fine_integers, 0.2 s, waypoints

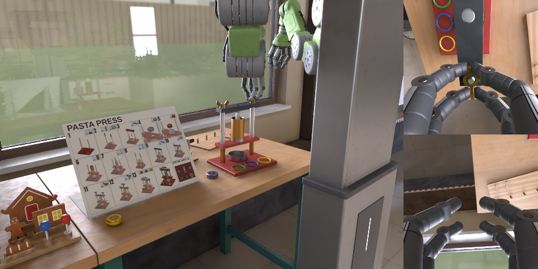R 535 -513 384, 24 -3 -97, 9 100 0, 22, tips 18 -19 146, 18 19 147, -18 19 147, -18 -19 147. L 441 -239 273, -2 0 -100, 99 -15 -2, 0, tips 19 5 145, 18 -9 147, -18 -5 145, -18 10 147. Base. Camera -466 766 509, 75 -60 -28, -63 -78 -2
53524,-51310,38402,1327,28962,-208,2206,1846,-1909,14614,1842,1897,14671,-1842,1940,14666,-1842,-1879,14654,44139,-23879,27334,-23750,-20426,247,0,1880,542,14537,1842,-930,14689,-1842,-489,14549,-1842,994,14674,0,0,0

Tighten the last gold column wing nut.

53497,-51281,38424,1325,28958,-213,2259,1851,-1908,14619,1842,1852,14665,-1842,1916,14661,-1842,-1993,14630,44126,-23946,27528,-24666,-19408,195,0,1856,-1304,13415,1842,2349,12725,-1842,2069,12859,-1842,-2259,12719,15,-12,-2
